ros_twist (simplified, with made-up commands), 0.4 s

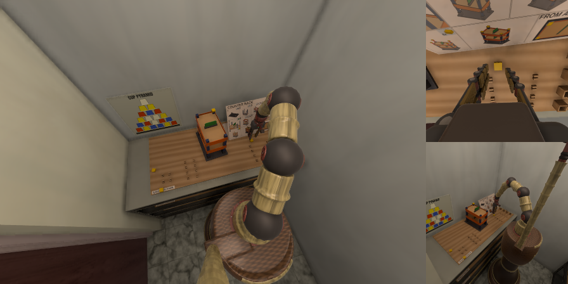R 599 -324 85, 0 1 -100, -4 -100 0, 42. Base. Camera 46 167 1054, 51 -14 -85, -26 -96 0

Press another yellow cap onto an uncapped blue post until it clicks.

twist: {linear: {x: -0.007, y: -0.008, z: -0.054}, angular: {x: -0.01, y: 0.00, z: -0.02}}
gripper: {position: 0.042}
cmd_vel: {linear: {x: 0.000, y: 0.000}, angular: {z: 0.000}}
